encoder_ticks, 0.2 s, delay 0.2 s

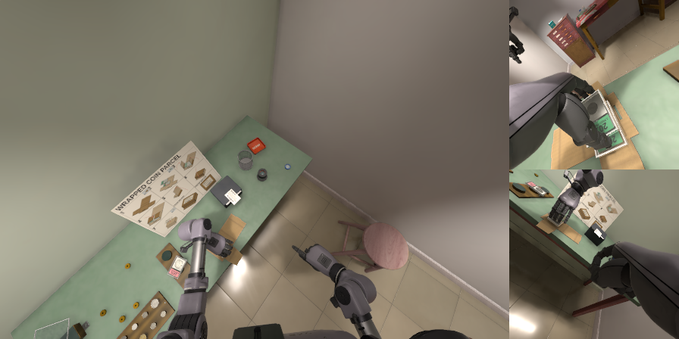R joints -55 14 129 44 -38 -59, 161 -225 1021, 16 4 -99, 70 70 14, 0, tips 33 78 94, 26 110 121, 5 40 64, -11 38 58, -27 36 55. L joints -10 -4 87 26 -100 -127, 228 172 902, 0 -1 -100, 59 81 0, 85, tips 15 1 124, 25 -99 125, 5 -100 125, -15 -99 121, -38 -93 108. Torso joints 744. Base. Camera 219 -6 1834, 40 -4 -91, -9 -100 0
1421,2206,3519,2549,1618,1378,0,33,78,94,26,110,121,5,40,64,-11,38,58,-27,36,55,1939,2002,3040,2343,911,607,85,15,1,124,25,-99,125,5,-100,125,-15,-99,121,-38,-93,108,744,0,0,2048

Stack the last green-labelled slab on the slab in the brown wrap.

1421,2207,3519,2550,1618,1378,0,33,78,95,26,110,121,5,40,64,-11,38,58,-27,36,55,1949,1991,3023,2319,909,590,71,17,-18,125,24,-88,127,5,-94,126,-15,-95,122,-38,-93,108,744,0,0,2048
